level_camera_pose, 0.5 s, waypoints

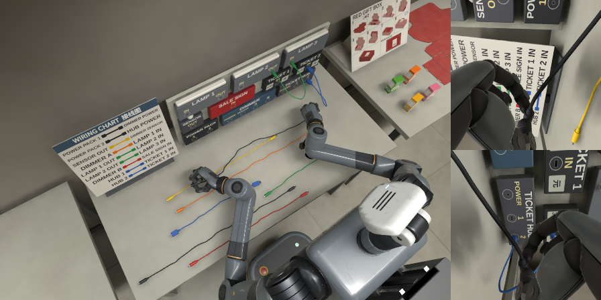R 395 1181 748, 57 63 54, -53 -23 82, 0, tips 17 34 107, 25 56 109, 6 45 63, -13 42 57. L -128 1164 405, -76 62 -21, 43 22 -88, 0, tips 16 -34 108, 25 -55 110, 6 -45 64, -14 -43 56. Base. Camera 1279, 0 90 43, 100 0 0
R599795437557563554447477582000t500500500i500500500m500500500r500500500 L468791351424562479543522412000t500500500i500500500m500500500r500500500 B500500500

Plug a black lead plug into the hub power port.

R612784427536563569424477561000t503513494i499487491r500500499 L481786341422563497521521404000t503490496i499510494
